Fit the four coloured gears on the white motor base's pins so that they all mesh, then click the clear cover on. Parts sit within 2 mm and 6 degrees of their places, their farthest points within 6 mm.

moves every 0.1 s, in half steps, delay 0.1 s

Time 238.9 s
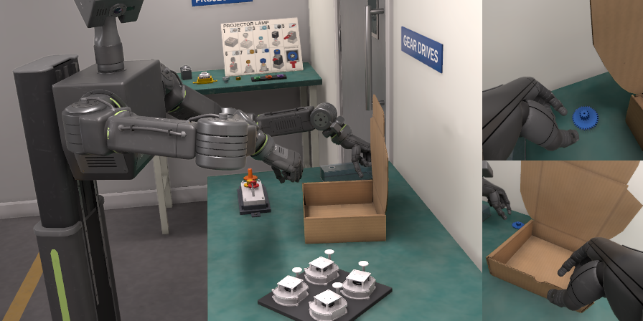C519 R520644620508592539598499482012t513522605i513557606m506536562r492534555l482533550e484591535 L577665679507591458401500483014t513480605i513442606m505463563r492466556l482467550e478634715

R552498371498548500500e466472445
R552498371500548500500e467470454
R552498371500548500500e467468456
R552498371500548500500e472474466
R552498373500550500500
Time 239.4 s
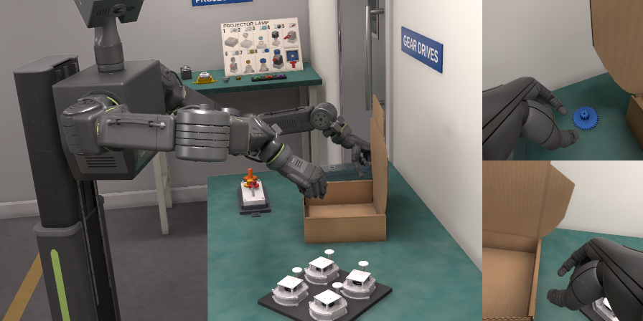C519 R532644593521592534586499449012t513522605i513557606m506536562r492534555l482533550e476583523 L577665679507591459401500483014t513480605i513442606m505463563r492466556l482467550e478634715

R552498373500550500500
R552496373498548500500e482484482
R550496375498546500500e485476488
R549494381498546500500e491484493
R543496396500540500500e495496495
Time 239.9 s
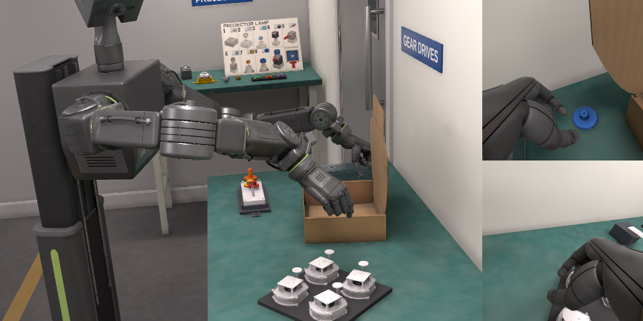C519 R544644565531592524563500422012t513522605i513557606m506536562r492534555l482533550e471579517 L577665679507591459401500483014t513480605i513442606m505463563r492466556l482467550e478634715

R537496414500534500500e498502498
R526496435500526500500e502506500
R516498456498518500500e504506502
R507498475
hold
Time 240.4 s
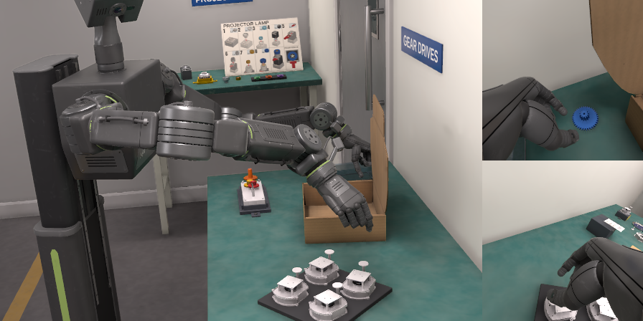C519 R551643549535592517544500410012t513522605i513557606m506536562r492534555l482533550e470579516 L577665679507591459401500483014t513480605i513442606m505463563r492466556l482467550e478634715

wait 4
R498500502
hold
hold
R498498502
hold
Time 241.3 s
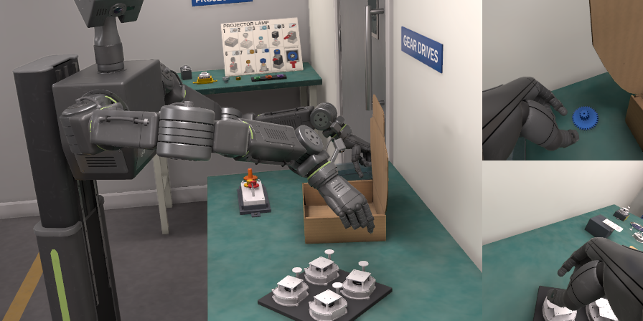C519 R551643548535592516544499410012t513522605i513557606m506536562r492534555l482533550e470579516 L577665679507591459401500483014t513480605i513442606m505463563r492466556l482467550e478634715

hold
hold
L505504493500506500500
L512510485500512498500
L525518475500520500500
L532526468498524500500
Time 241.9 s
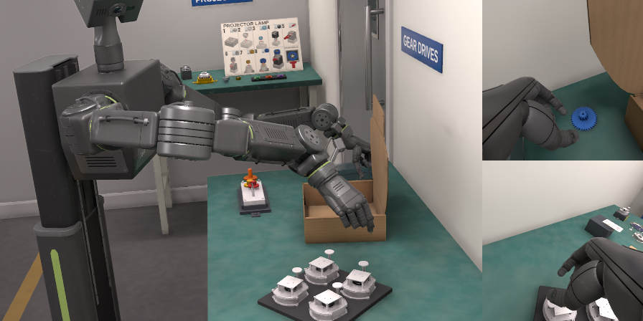C519 R551643548535592516544499410012t513522605i513557606m506536562r492534555l482533550e470579516 L578666678506591458401500486014t513480605i513442606m505463563r492466556l482467550e479634714

L530532469500524500500
L521534474500518498500
L512530485500510498500
L503522494
hold
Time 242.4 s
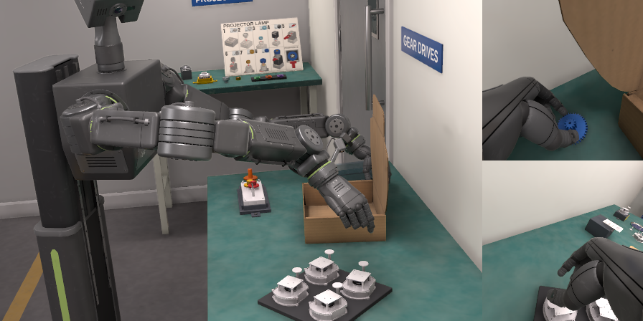C519 R551643548535592516544499410012t513522605i513557606m506536562r492534555l482533550e470579516 L583673673500591458400500501014t513480605i513442606m505463563r492466556l482467550e486633706

L498504500
hold
hold
hold
hold
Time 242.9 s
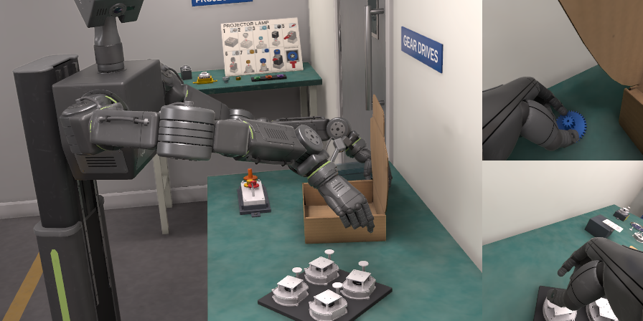C519 R551643548535592516544499410012t513522605i513557606m506536562r492534555l482533550e470579516 L584674672500591458400500501014t513480605i513442606m505463563r492466556l482467550e486633705

hold
Lt500493500i500506500
hold
Lt500499500i501507500
Lt500495499i501505499r500500499
Lt500491497i501508497m500500498r500500498l500500498
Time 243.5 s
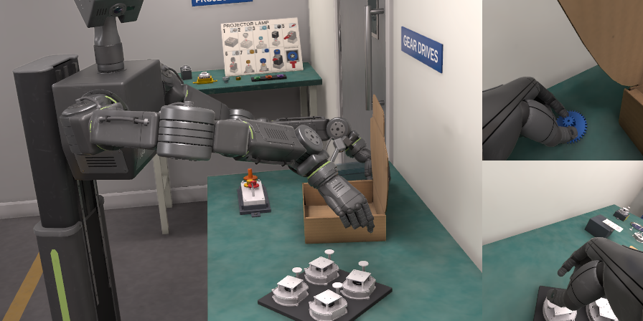C519 R551643548535592516544499410012t513522605i513557606m506536562r492534555l482533550e470579516 L584674672500591458400500501008t513476605i513448606m505463563r492466556l482467550e486633705

Lm500500497r500500497
Lt500494499i500504499l500500498
Lt501495499m500500497r500500498l500500498
Lr500500498
Li501505499m500500498r500499498l500499499
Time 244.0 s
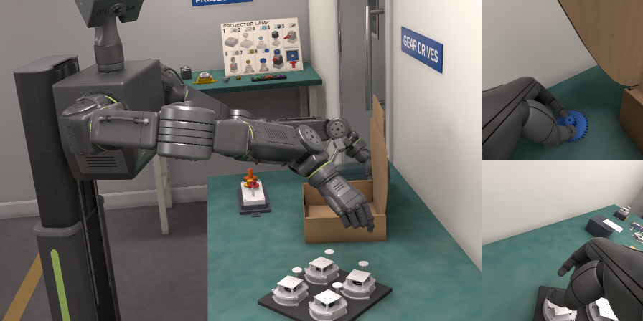C519 R551643548535592516544499410012t513522605i513557606m506536562r492534555l482533550e470579516 L584674672500591458400500501005t513473604i513448605m505463559r492466553l482467547e486633705

hold
hold
L496480501
L496458503
L489424511
L481400520500498500500
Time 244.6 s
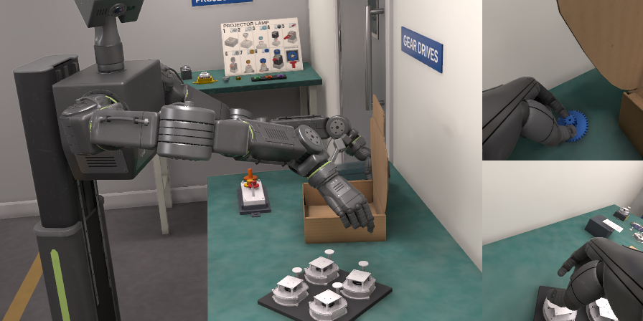C519 R551643548535592516544499410012t513522605i513557606m506536562r492534555l482533550e470579516 L583672673500591458400500501005t513473604i513448606m506463558r492466551l482466547e486633706

L475380525
L472372531500496500500
L470368531
L468368530i501506498l500500499e499452542
L459372519500498500500t501494499i501507498m500500499r500500499e493438554
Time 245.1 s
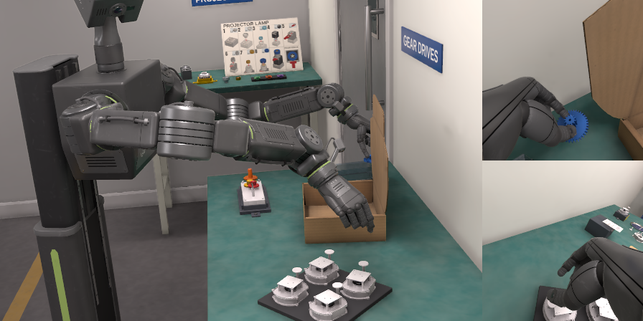C519 R551643548535592516544499410012t513522605i513557606m506536562r492534555l482533550e470579516 L579648678501591458400501499005t513473604i513448606m506463558r492466551l482466547e484626716

L445384505500496500500t501493498i501508498m500500498r500499499e484430563
L422416476t501492498i501507498r500499498l500500499e470438565
L404450448498498502500e461454558
L392480426498498502500e460476543
L389492418e468486530
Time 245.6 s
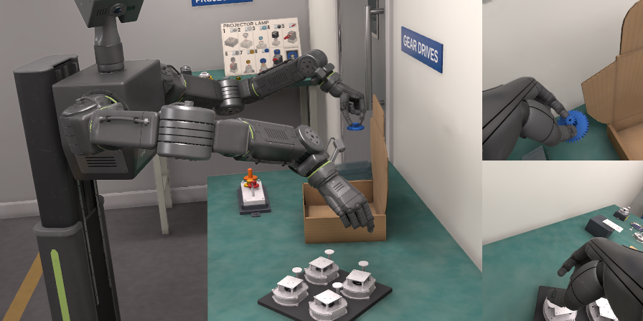C519 R551643549535592516544499410012t513522605i513557606m506536562r492534555l482533550e470579516 L566626677503591458400501496004t513473605i513449606m506463556r492465549l482466545e480614729

L387498416500498502500e475482525
L391502416500498502500e486478518
L410516416498496502500e501484504
L439534420e518498488
L497554441498498502500e529514473
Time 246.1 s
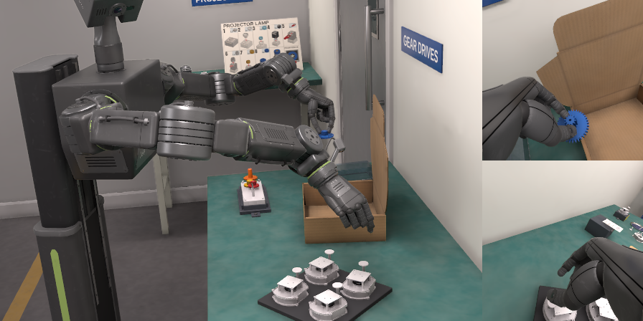C519 R551643548535592516544499410012t513522605i513557606m506536562r492534555l482533550e470579516 L544626660503591458400501493004t513473605i513449606m506463556r492465549l482466545e474610734

L547568465500498502500e532528466
L572568487t501493498i500506498e531532463
L569560496500498500500i500507498
L553542498i501507498
L536528500500498498500m500500499
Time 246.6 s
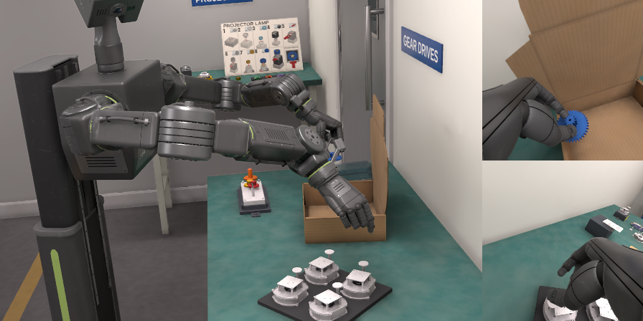C519 R551643548535592516544499410012t513522605i513557606m506536562r492534555l482533550e470579516 L551639652503591458400499492004t513473605i513449605m506463556r492465549l482466545e480614728

L518516500
Lt501494498i501506498
Lt501495499i501505499m500500501r500500501
L500498500
Lm500500502l501500501
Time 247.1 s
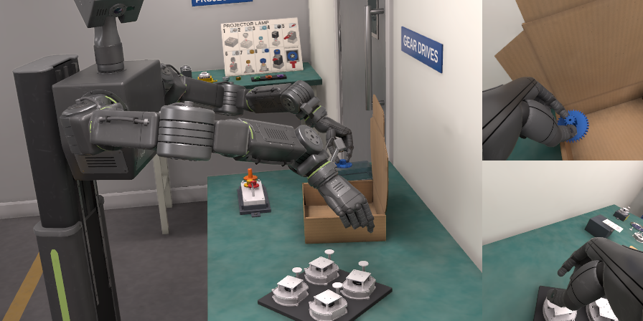C519 R551643548535592516544499410012t513522605i513557606m506536562r492534555l482533550e470579516 L556643652504591458400500491004t514473604i513449606m506463555r492465549l482466545e482616726

Li500505498
B493502500
B481504500
B468508500
B456511501
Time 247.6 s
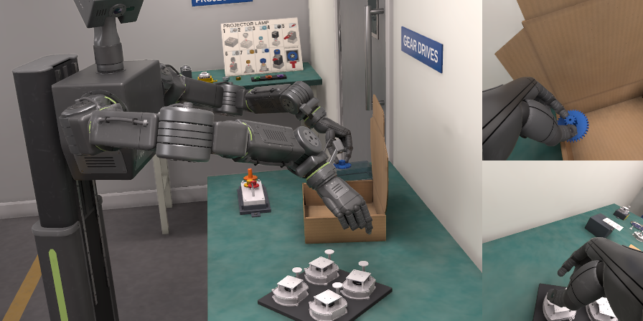C519 R549644549534592517544500410012t513522605i513557606m506536562r492534555l482533550e466579518 L554644652503591458400499491005t514473605i513449605m506463557r492465550l482466546e479616727

B447513501
B441514501
B438515501
B438514501
B443513500
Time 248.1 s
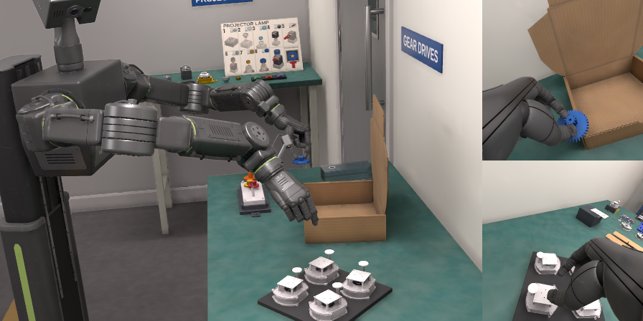C519 R525643560535592516544499410012t513522605i513557606m506536562r492534555l482533550e441579529 L529643664504591458400500491005t514473605i513449605m506463557r492465550l482466546e452616739

B450512500
B459510501
B470507501
B484504500
L500500496
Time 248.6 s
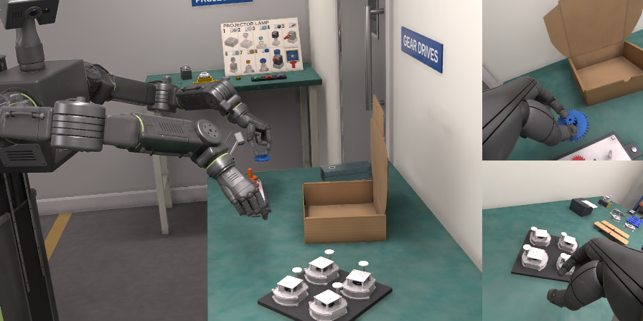C519 R498643572535592516544499410012t513522605i513557606m506536562r492534555l482533550e418579540 L503643676504591458400500491005t514473605i513449605m506463557r492465550l482466546e429617748

hold
R502502496
hold
hold
hold
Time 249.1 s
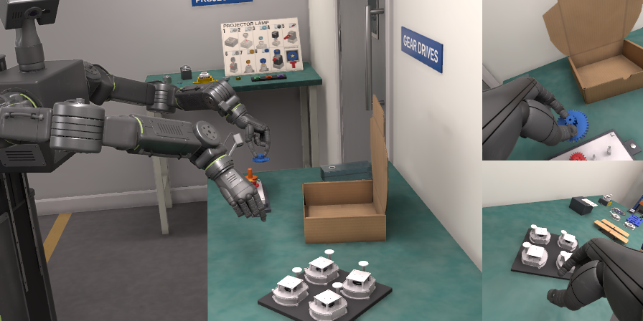C519 R498644572535592517544500410012t513522605i513557606m506536562r492534555l482533550e417579540 L502644675504591458400500491005t514473605i513449605m506463557r492465550l482466546e428616749

hold
Lt499495499r500501501
hold
hold
hold
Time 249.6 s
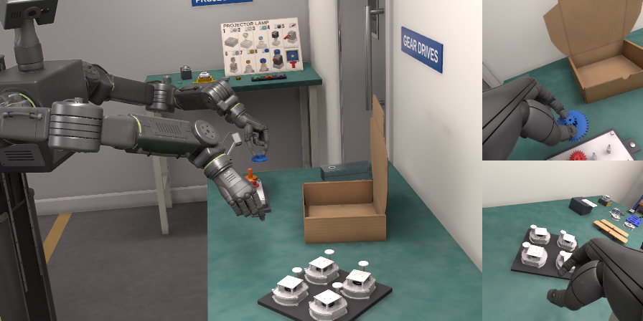C519 R498643572535592517544499410012t513522605i513557606m506536562r492534555l482533550e417579540 L502643675504591458400500491005t513473605i513449605m506463557r492465551l482466546e428616749

L491508495
L485520490500498500500
L474536483
L466548480500496500500
L466550480500496500500
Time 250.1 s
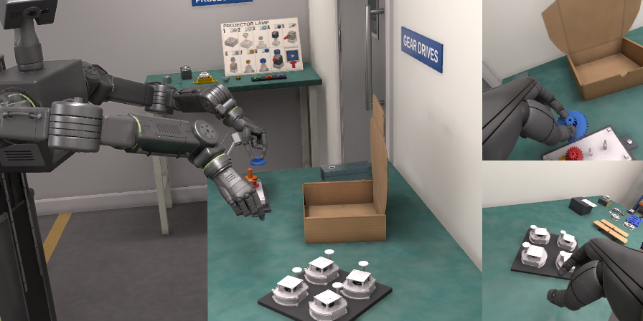C519 R498643572535592517544499410012t513522605i513557606m506536562r492534555l482533550e416579540 L500646674504591458401500490005t513473605i513449605m506463557r492466551l482466546e427618749

L472546482
L483536488500498500500
L491526495
L496516498
L498506500
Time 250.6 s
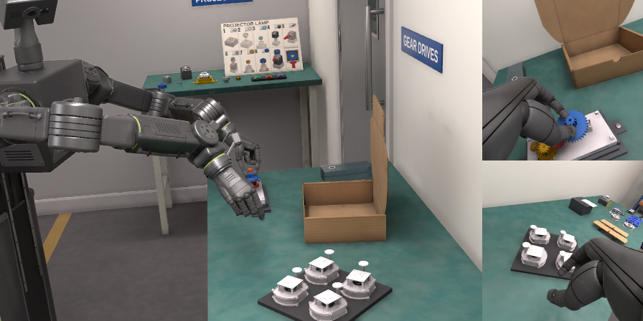C519 R498643572535592517544499410012t513522605i513557606m506536562r492534555l482533550e417579540 L495656671505591458401500488005t513473605i513449605m506463557r492466551l482466546e425623748

Lt501494498
hold
hold
L498500502
L500502502
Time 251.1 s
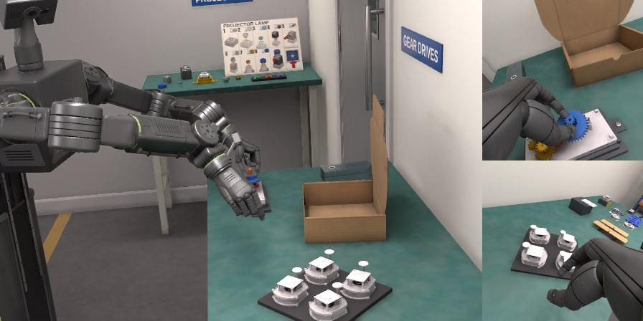C519 R498643572535592517544499410012t513522605i513557606m506536562r492534555l482533550e417579540 L495657671505591458401500488004t513473604i513448605m506463557r492466551l482466546e424623748

L500504502
L500506502
L498508500
L498510500
L498512500
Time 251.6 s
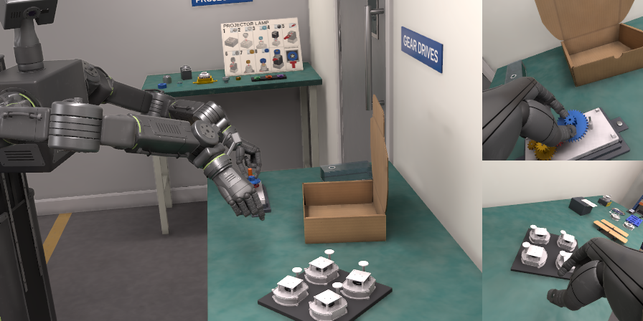C519 R498643572535592517544499410012t513522605i513557606m506536562r492534555l482533550e417579540 L495658671505591458401500488004t513473604i513448605m506463557r492466551l482466546e424623748

L498512500
L498512500
L498512500
L498512500
L498512500
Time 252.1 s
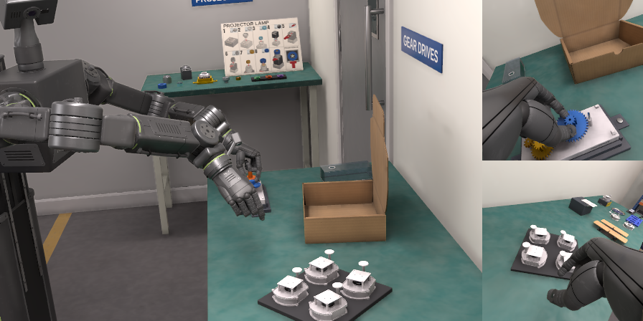C519 R498643572535592517544499410012t513522605i513557606m506536562r492534555l482533550e417579540 L495661671505591458401500488004t513473604i513448605m506463557r492466551l482466546e424625748

L498508500
hold
hold
hold
L498500500t500498500i500503500
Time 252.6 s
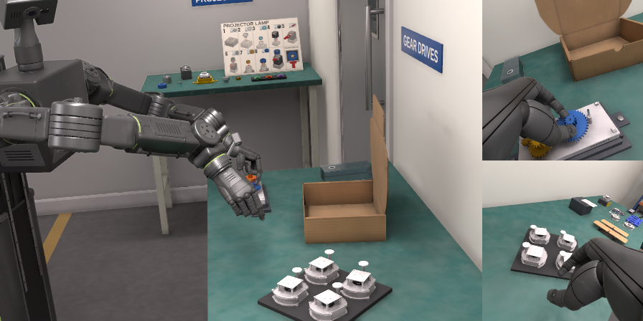C519 R498643572535592517544499410012t513522605i513557606m506536562r492534555l482533550e417579540 L495663671505591458401500488004t513473604i513448605m506463557r492466551l482466546e423625747

L498500500500498500500t499500500i500501500
Lt500501500i500499500
L496500500500500500500t500502500i500498500
L498498500t500502500i500497500
L498494500t500503500i500497500
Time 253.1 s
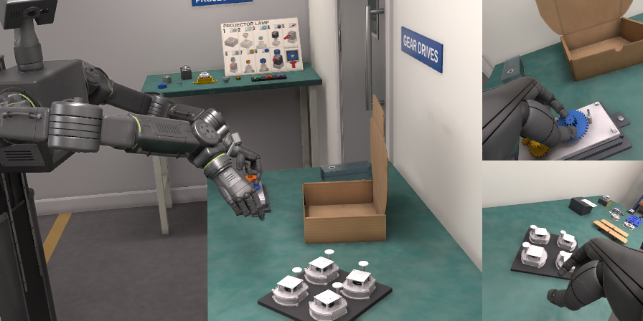C519 R498643572535592517544499410012t513522605i513557606m506536562r492534555l482533550e417579540 L495663671505591458401500487007t513474605i513447606m506463557r492466551l482466546e423625747

L498482504t500505500i500495500m500500502r500500502l500500501
L495470511500496500500i500497500l500501502
L487474543500486500500t500502500l500501503
L479488576500474500500m500500502r500500502
L471500603500464500500e449462558
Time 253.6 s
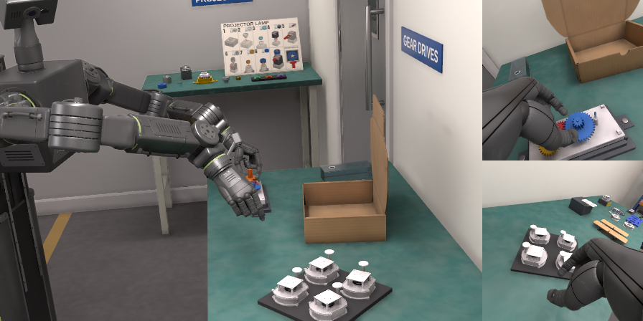C519 R498643572535592517544499410012t513522605i513557606m506536562r492534555l482533550e417579540 L494659675507591458401500483014t513479605i513442606m506463559r492466553l482467548e423623749

L469504617502460500500m500500502r500500502l500500501e444454560
L469506621502458500500e445446558
L469506621502458500500m499500502
L469510619502460500500
L470512613502460500500m500500501
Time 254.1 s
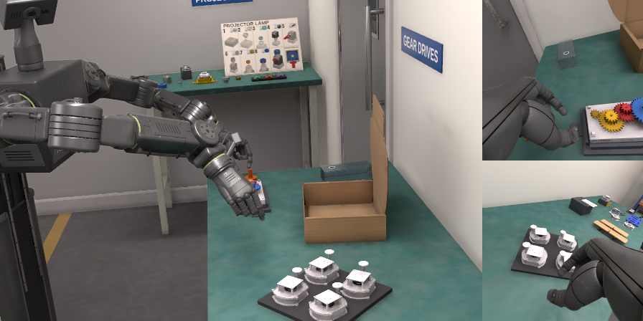C519 R498643572535592517544499410012t513522605i513557606m506536562r492534555l482533550e416579540 L489660701519591463411500454014t513479605i513442606m505463562r492466555l482467550e410613762

L474514600502464500500
L478516582502470500500
L485514561502478500500
L489510541502486500500
L493504523
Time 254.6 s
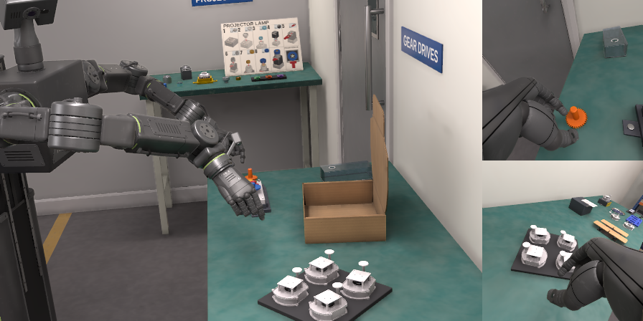C519 R498643572535592517544499410012t513522605i513557606m506536562r492534555l482533550e417579540 L485663720527591469424500435014t513479605i513442606m505463562r492466555l482467550e402602769

L495500509500496500500
hold
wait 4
L498498498
hold
hold
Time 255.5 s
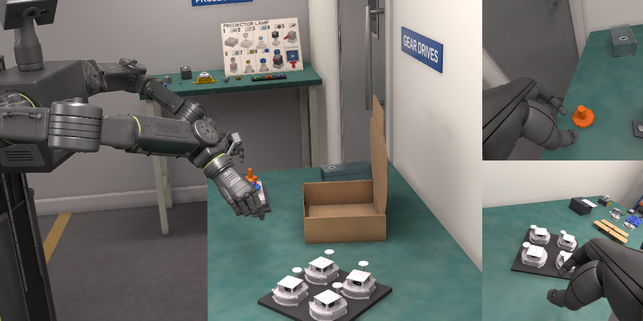C519 R498643572535592517544499410012t513522605i513557606m506536562r492534555l482533550e417579540 L484664722527591469425500433014t513479605i513442606m505463562r492466555l482467550e402601769

hold
L510502497
L525506497
L543516495
L553524492
L543536493502500500500
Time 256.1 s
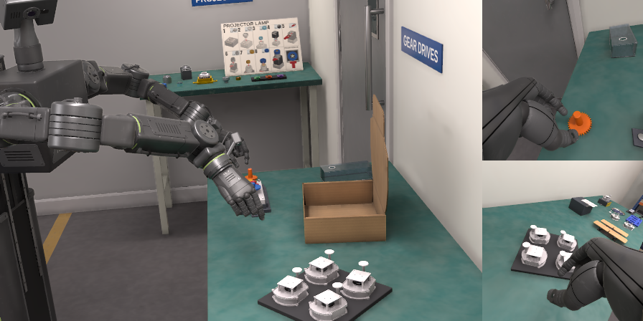C519 R498643572535592517544499410012t513522605i513557606m506536562r492534555l482533550e417579540 L489666721527591469425500433014t513479605i513442606m505463562r492466555l482467550e403605768

L523540497
L506534499
L498524500500500500500
hold
hold
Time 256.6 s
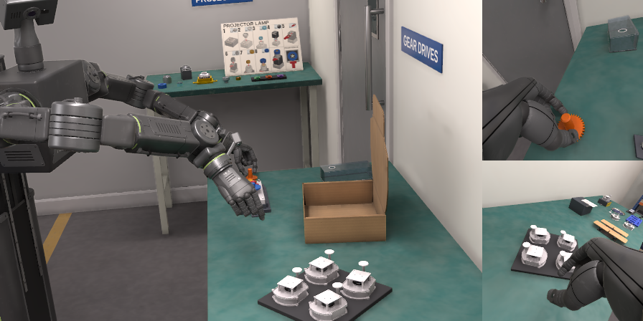C519 R498643572535592517544499410012t513522605i513557606m506536562r492534555l482533550e417579540 L494673721527592470425500433014t513479605i513442606m505463562r492466555l482467550e406613764

L498500500
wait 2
Lt500497500i500504500
Lt500494500i500506500
Li500506500
Lt500495500i500507500
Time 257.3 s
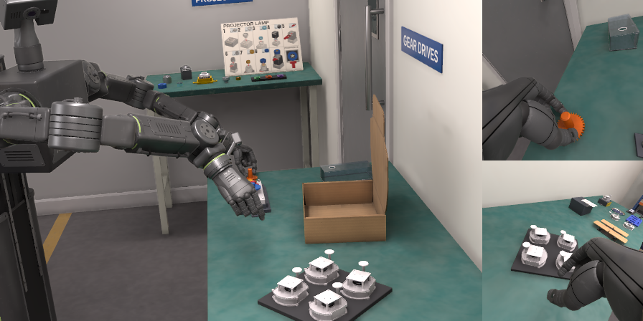C519 R498643572535592517544499410012t513522605i513557606m506536562r492534555l482533550e417579540 L494674721527592470425500433009t513476605i513445606m505463562r492466555l482467550e406613764

Lt500495500i501507500
Lt500495500i501507500
Lt500496499i501505498
Lt500493497i501508496m500500498r500500498l500500499
Lt501492497m500500497l501500498
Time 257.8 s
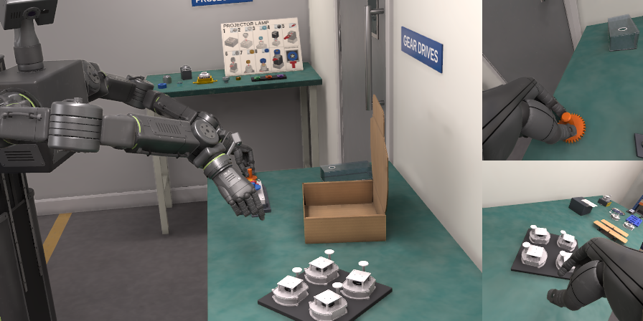C519 R498643572535592517544499410012t513522605i513557606m506536562r492534555l482533550e417579540 L494673721527591470425500433003t513473605i513451607m505463562r492466555l482467550e406613764

Lt501489497i501509497r500500498
Lt501490498m500500497r500500498l501500498
hold
Lm500500497r500500498l500500498
hold
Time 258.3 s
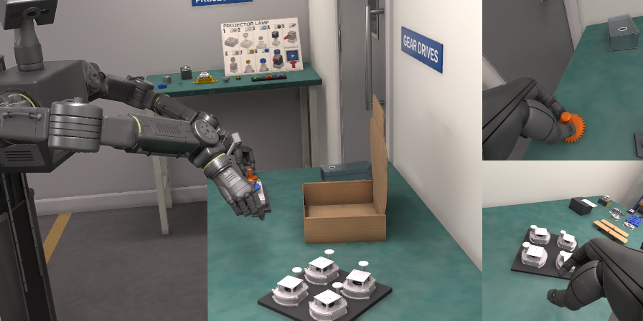C519 R498643572535592517544499410012t513522605i513557606m506536562r492534555l482533550e417579540 L494673721527592470425500433002t513472605i513451606m506463558r492466552l483467547e406613764

L498496500i502510497m500500498r500500498
L498482498
L499462494500502500500
L499438478500510500500
L501420458500520500500i501510497m500500499r499499499l500499499
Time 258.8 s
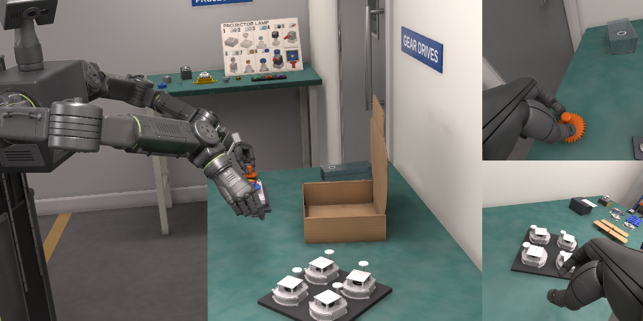C519 R498643572535592517544499410012t513522605i513557606m506536562r492534555l482533550e417579540 L494670720527592470425500434002t513472605i514452606m506463556r492466550l482467546e406612764

L503408440500530500500
L503406430500534500500
L502414420498538500500e528492489
L503424410498538500500e539502481
L504446398498540500500
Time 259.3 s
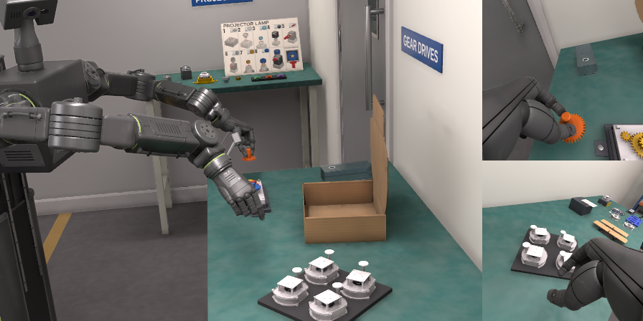C519 R498643572535592517544499410012t513522605i513557606m506536562r492534555l482533550e417579540 L494651706519592464412500452002t513472605i513452606m506463555r491465549l482466545e409609764

L504468386500540500500
L505490380500538500500
L505502380498536500500
L504514382498536500500
L506520388498534500500
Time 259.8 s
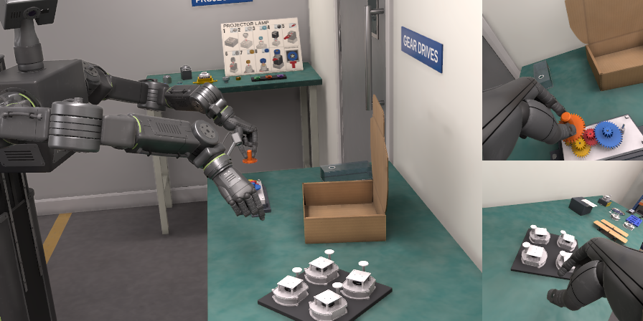C519 R498643572535592517544499410012t513522605i513557606m506536562r492534555l482533550e417579540 L495647681508591460402499479002t513472605i513452606m506463555r491465549l482466545e421616755

L504526402498530500500
L504526422498524500500
L500528452500516500500
L499526478
L497518494
